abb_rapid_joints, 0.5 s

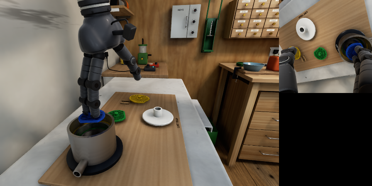R joints -43 146 35 110 -69 32 111, 685 -353 158, -17 -14 -98, 78 59 -22, 152, tips 0 -92 177, 15 91 178, -15 91 178. Torso joints 617. Camera 723 4 287, -25 -89 -37, -96 28 -1
MoveAbsJ [-43.3,145.6,35.3,109.6,-69.0,32.1,111.2], vmax, fine, tool0;
g_MoveTo 152.3;
Set_thumb [0.0,-91.9,176.6];
Set_index [15.2,91.0,177.9];
Set_middle [-15.2,91.2,178.3];
Set_torso [616.7];

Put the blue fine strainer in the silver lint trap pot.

MoveAbsJ [-44.4,144.7,36.4,110.0,-69.0,29.8,111.1], vmax, fine, tool0;
Set_thumb [0.0,-91.8,176.7];
Set_index [15.2,90.1,178.2];
Set_middle [-15.2,91.7,178.1];
